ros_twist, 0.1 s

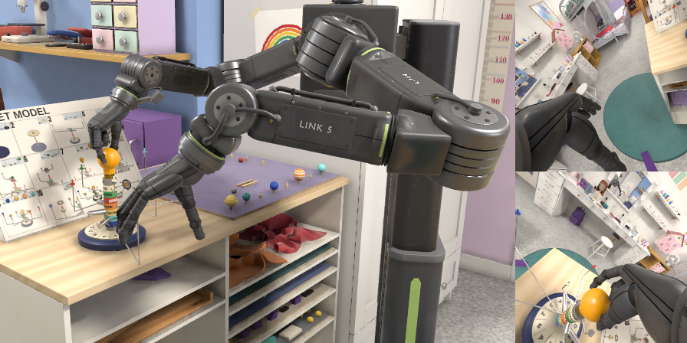R 549 7 196, 0 0 -100, 66 75 0, 18, tips -6 17 104, 30 57 105, 5 38 59, -8 35 52, -18 34 48. L 287 471 216, 0 0 -100, -99 -17 0, 81, tips 13 10 103, 18 -89 104, 3 -90 105, -11 -90 102, -24 -88 86. Base. Camera 58 1223 525, 13 -95 -27, -99 -14 2

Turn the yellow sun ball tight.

right_twist: {linear: {x: 0.000, y: 0.000, z: 0.000}, angular: {x: 0.00, y: 0.00, z: 0.00}}
right_gripper: {position: 0.003}
right_thumb: {thumb_x: 0.018, thumb_y: -0.016, thumb_z: 0.002}
right_index: {index_x: -0.015, index_y: 0.004, index_z: -0.004}
right_middle: {middle_x: 0.000, middle_y: 0.000, middle_z: 0.000}
right_ring: {ring_x: 0.000, ring_y: 0.000, ring_z: 0.000}
right_little: {little_x: 0.000, little_y: 0.000, little_z: 0.000}
left_twist: {linear: {x: 0.000, y: 0.000, z: 0.000}, angular: {x: 0.00, y: 0.00, z: 0.00}}
left_gripper: {position: 0.081}
left_thumb: {thumb_x: 0.000, thumb_y: 0.000, thumb_z: 0.000}
left_index: {index_x: 0.000, index_y: 0.000, index_z: 0.000}
left_middle: {middle_x: 0.000, middle_y: 0.000, middle_z: 0.000}
left_ring: {ring_x: 0.000, ring_y: 0.000, ring_z: 0.000}
left_little: {little_x: 0.000, little_y: 0.000, little_z: 0.000}
cmd_vel: {linear: {x: 0.000, y: 0.000}, angular: {z: 0.00}}
